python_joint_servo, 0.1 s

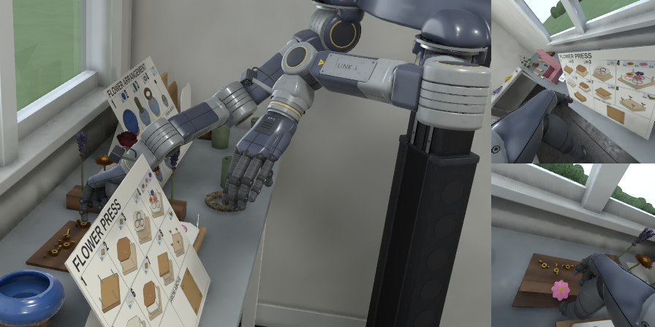R joints 6 52 -60 53 5 -75 102, 658 -100 70, 20 17 -96, 61 -79 -2, 38, tips 15 10 125, 15 83 126, 6 43 74, -10 40 66, -22 39 59. L joints 50 97 -93 120 58 -92 104, 450 212 266, 1 -1 -100, -84 -54 0, 96, tips 15 12 123, 21 -106 124, 4 -106 125, -13 -107 122, -28 -104 102. Torso joints 647. Base. Camera 879 1170 730, -37 -85 -37, -93 36 9
right.servo_j([0.106, 0.900, -1.054, 0.930, 0.095, -1.316, 1.783])
right.gripper.move(0.038)
right.move_thumb(0.015, 0.010, 0.125)
right.move_index(0.015, 0.083, 0.126)
right.move_middle(0.006, 0.043, 0.074)
right.move_ring(-0.010, 0.040, 0.066)
right.move_little(-0.022, 0.039, 0.059)
left.servo_j([0.874, 1.694, -1.616, 2.096, 1.018, -1.606, 1.812])
left.gripper.move(0.096)
left.move_thumb(0.015, 0.012, 0.123)
left.move_index(0.021, -0.106, 0.124)
left.move_middle(0.004, -0.106, 0.125)
left.move_ring(-0.013, -0.107, 0.122)
left.move_little(-0.028, -0.104, 0.102)
torso.move(0.647)
base.move(0.000, 0.000, 0.000)

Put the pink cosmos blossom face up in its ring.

right.servo_j([0.098, 0.887, -1.064, 0.931, 0.062, -1.316, 1.823])
right.move_middle(0.006, 0.043, 0.073)
right.move_little(-0.021, 0.039, 0.059)
left.servo_j([0.874, 1.694, -1.617, 2.095, 1.018, -1.606, 1.811])
